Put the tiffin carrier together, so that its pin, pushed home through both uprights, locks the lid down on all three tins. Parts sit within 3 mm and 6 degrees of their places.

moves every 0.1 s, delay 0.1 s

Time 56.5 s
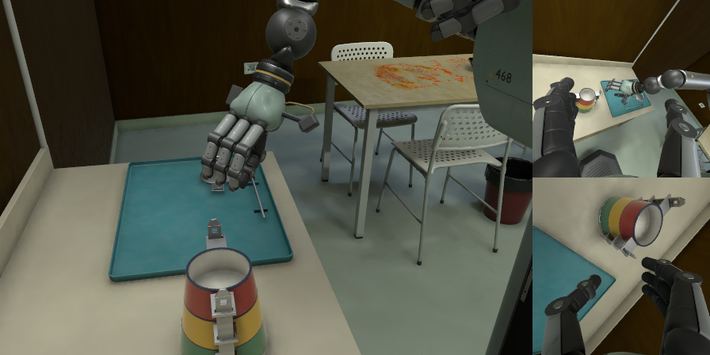C528 R483582414462584461465448422059t500461645i523537646m500538647r477539646e519503512 L541505373419542541526464589126t500576645i523426647m500426647r477426647e626512287

R493508550504496507500e517513541
R492513551504497507500e519516541
R494516552504497507500e522519540
R495515551504497507500
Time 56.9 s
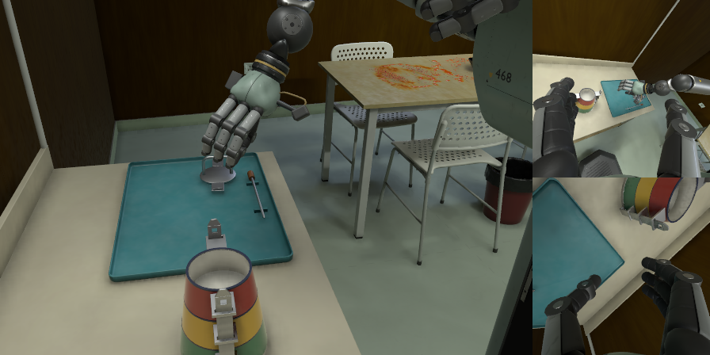C528 R479585435455581464475449418059t500461645i523537646m500538647r477539646e526507531 L540505373419543541526464589126t500576645i523426647m500426647r477426647e627512287

R495515551504497507500
R495516550504497507500
R496516550504497506500
R497516551504497506500
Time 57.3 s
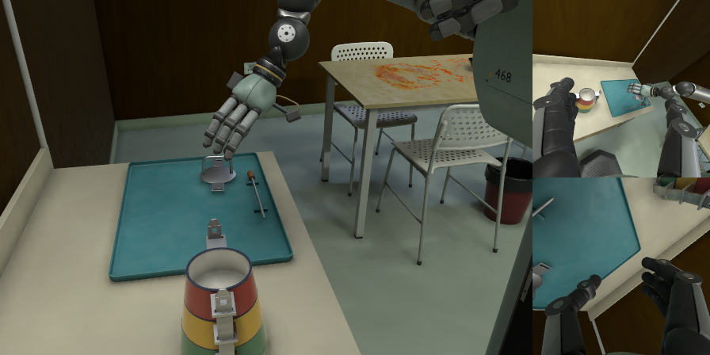C528 R477592457448578466484452414059t500461645i523537646m500538647r477539646e539518549 L541505373419543541526464589126t500576645i523426647m500426647r477426647e627512287

R497516551504497507500
R497516550504497507500
R498517550504497507500
R499518549504497507500
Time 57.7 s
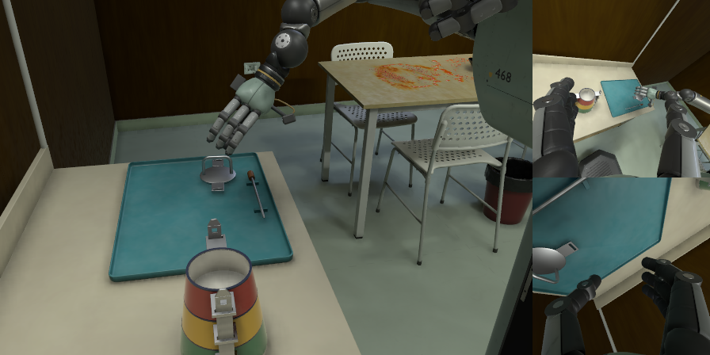C528 R475599480442575468492456411059t500461645i523537646m500538647r477539646e558529563 L540505374419543541526464589126t500576645i523426647m500426647r477426647e627512287

R499519549504497507500
R498519548504496507500
R498519545504497507500
R497518539503497506500e522509503
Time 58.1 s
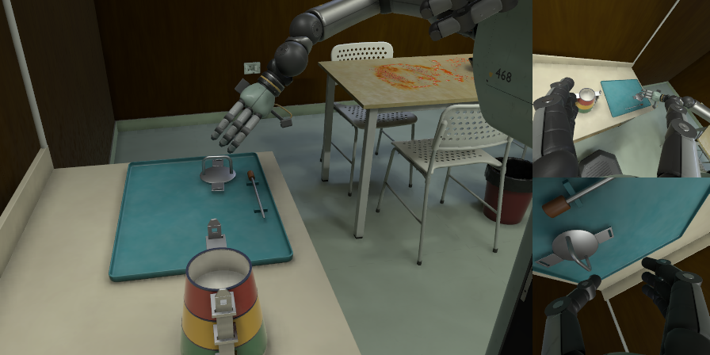C528 R474608501436570469501461408059t500461645i523537646m500538647r477539646e576536569 L541505374419543541526464589126t500576645i523426647m500426647r477426647e626512287

R496515528503498505500
R495511517
R497508507501499501500
R498504500e492495499
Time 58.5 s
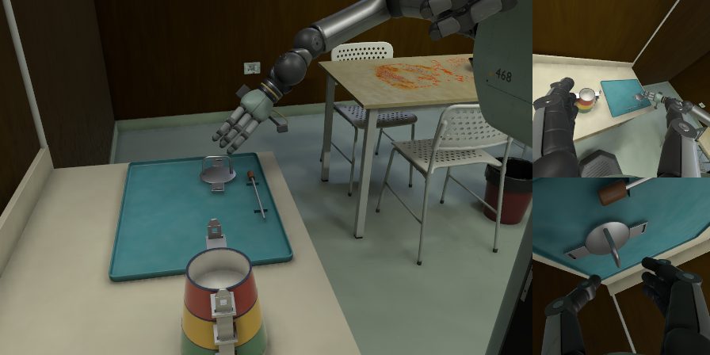C528 R472615515432567470506465407059t500461645i523537646m500538647r477538646e582539570 L540505374419543541526464589126t500576645i523426647m500426647r477426647e626512287

hold
R501500499
R501499499
hold
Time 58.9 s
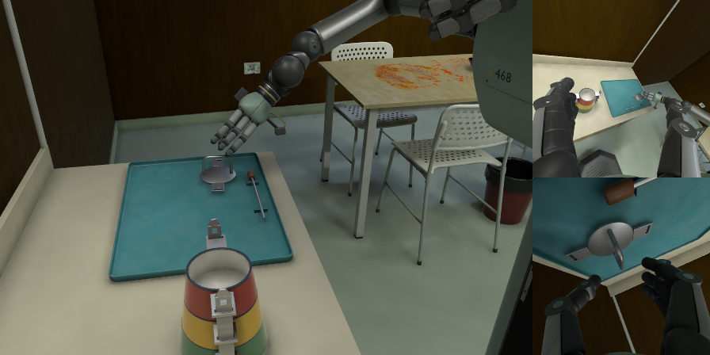C528 R471616515432567470507466406059t500461645i523537646m500538647r477538646e580537570 L540505374419543541526464589126t500576645i523426647m500426647r477426647e626512287

hold
hold
R501499499
R501498498
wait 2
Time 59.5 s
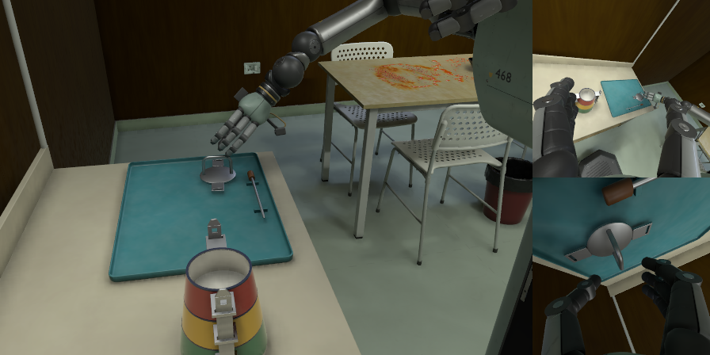C528 R471616515432567470507466406059t500461645i523537646m500538647r477538646e580537570 L540505374419543541526464589126t500576645i523426647m500426647r477426647e626512287

hold
R501501500t500504500i500497500m500497500r500497500
R500503500499500501500t500507500i500493500m500493500r500493500
R498506498t500510500i500490500m500490500r500490500
R496508497t500512500i500488500m500488500r500488500
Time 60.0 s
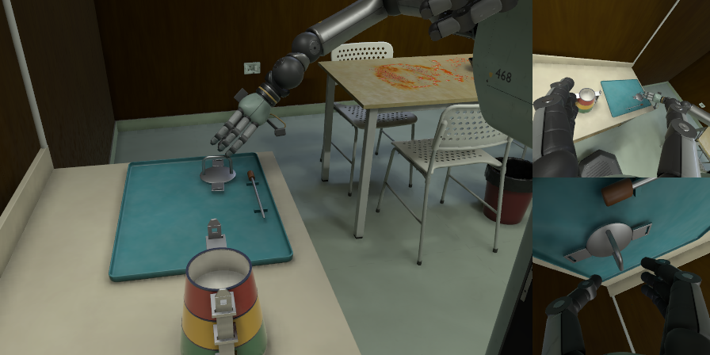C528 R471617515432566470508465407055t500463645i523535646m500536647r477536646e580537570 L540505374419543541526464589126t500576645i523426647m500426647r477426647e626512287

R493509496t500512500i500488500m500488500r500488500
R492509495t500502499i500499500m500499500r500499500
R493508495t500507498i500497499m500497499r500497499
R495505497t500503500i500498500m500498500r500498500
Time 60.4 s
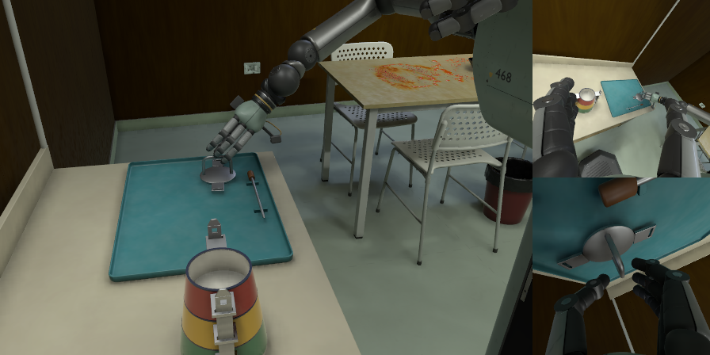C528 R468621513432566469508465407032t500474645i523523646m500524647r477524646e574536569 L540505374419543541526464589126t500576645i523426647m500426647r477426647e626512287

R497503497t500504500i500496500m500495500r500496500
R499501498r500496501
Rt500502500i500499500m500499500r500499500
Rt500507498i500497499m500497499r500497499
